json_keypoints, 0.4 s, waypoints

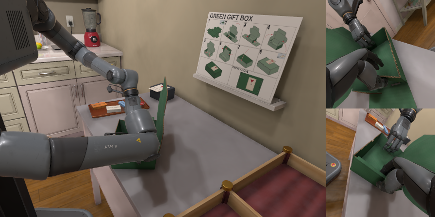R 495 -41 48, 2 -5 -100, -2 100 -5, 4, tips 16 38 122, 25 58 123, 6 59 123, -14 59 120. L 448 154 53, 6 3 -100, -29 96 1, 41, tips 17 -18 123, 26 -75 125, 6 -75 124, -15 -75 121. Base. Camera 559 -601 529, 2 89 -45, 100 0 4
{"right": {"points": [493.3, -35.4, 167.6, 495.4, -52.8, 48.3, 494.9, -28.9, 47.2], "thumb": [15.9, 38.0, 121.8], "index": [24.5, 58.3, 123.5], "middle": [5.6, 58.7, 122.8], "ring": [-13.7, 59.4, 120.2]}, "left": {"points": [440.2, 150.8, 172.6, 438.8, 183.1, 53.1, 456.7, 125.3, 52.6], "thumb": [17.2, -18.1, 123.1], "index": [26.1, -75.4, 125.1], "middle": [5.6, -74.8, 124.5], "ring": [-15.1, -75.3, 121.0]}, "base": [0.0, 0.0, 0.000]}

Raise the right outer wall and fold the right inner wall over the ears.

{"right": {"points": [492.7, -35.9, 166.1, 495.5, -51.4, 46.7, 494.9, -31.1, 45.8], "thumb": [18.9, 57.6, 113.7], "index": [23.6, 47.4, 119.3], "middle": [5.6, 50.9, 119.5], "ring": [-13.7, 56.4, 119.2]}, "left": {"points": [439.6, 111.6, 172.9, 423.0, 137.3, 53.1, 456.6, 87.3, 52.8], "thumb": [16.2, -18.3, 124.1], "index": [26.0, -75.5, 125.1], "middle": [5.6, -75.5, 124.7], "ring": [-15.3, -75.4, 120.9]}}
